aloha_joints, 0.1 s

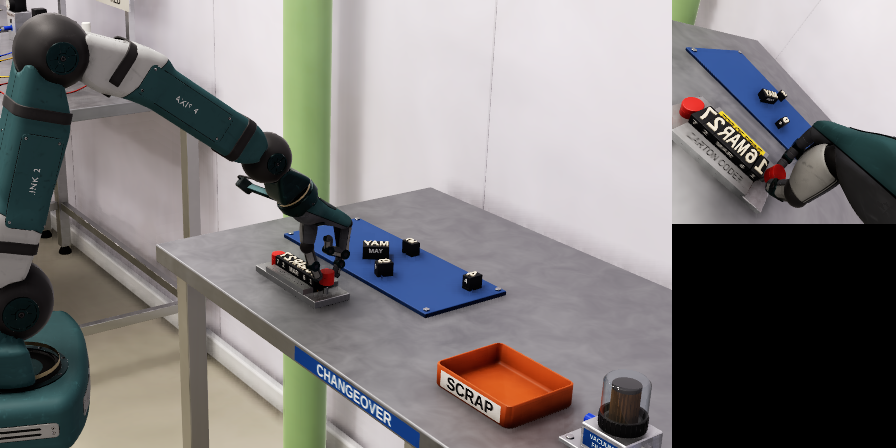R joints -16 7 120 16 -5, 536 154 54, 2 -5 -100, 94 35 0, 9, tips 17 30 124, 16 63 126, 6 45 62. Torso joints 480. Camera 161 -1451 736, 22 91 -34, 97 -23 2
[-0.288, 0.129, 2.086, 0.278, -0.082, 0.09, 0.017, 0.030, 0.124, 0.016, 0.063, 0.126, 0.006, 0.045, 0.062, 0.480]

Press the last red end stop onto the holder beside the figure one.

[-0.291, 0.137, 2.092, 0.264, -0.086, 0.00, 0.018, 0.046, 0.119, 0.018, 0.047, 0.120, 0.006, 0.045, 0.062, 0.480]
